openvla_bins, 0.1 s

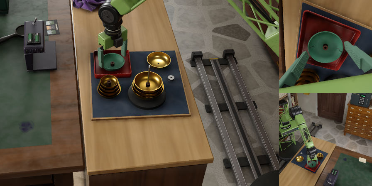R -110 -141 1905, -5 70 72, 77 -43 47, 104. Camera 1332, 5 -69 -72

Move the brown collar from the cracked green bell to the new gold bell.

128 128 128 128 128 128 157
